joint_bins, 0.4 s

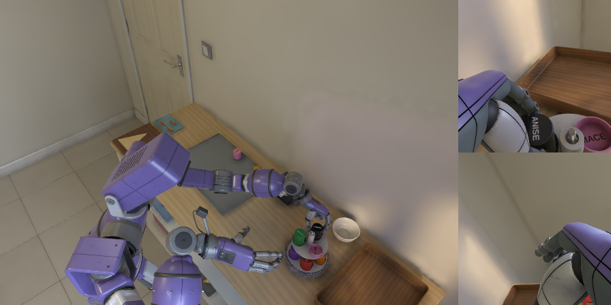R joints 110 52 -47 136 -126 97 -48, 469 -122 517, 60 63 -49, 74 -67 4, 96, tips 15 -12 123, 21 106 124, 4 106 125, -13 107 122. L joints 75 21 -27 61 43 -66 24, 696 174 164, 3 -37 -93, -100 -9 0, 36, tips 15 -19 124, 23 -69 126, 6 -70 125, -11 -43 56. Torso joints 477. Base. Camera 444 -614 1324, -8 72 -69, 100 9 -2

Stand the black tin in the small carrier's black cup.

128 128 128 128 128 128 128 255 128 128 128 128 128 128 128 128 128 128 128 128 111 135 129 167 101 115 177 55 128 128 128 128 128 128 128 128 128 128 128 128 128 128 128 128
